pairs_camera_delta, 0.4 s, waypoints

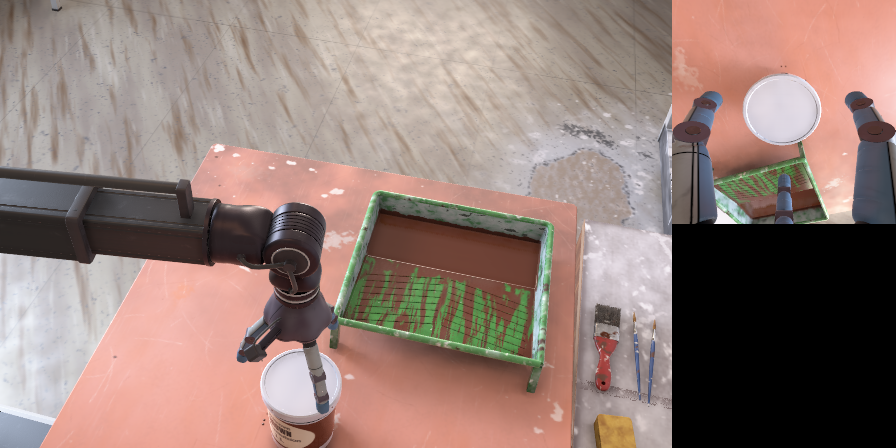R -53 195 1101, -1 71 70, -42 -64 64, 142, tips 0 -82 147, 71 41 147, -71 41 147. Camera 1831, 2 -71 -70

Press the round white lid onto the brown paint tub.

position x=+0 y=-26 z=-26 grip=-1 index index_x=+0 index_y=+0 index_z=+0 middle middle_x=+1 middle_y=-1 middle_z=+0
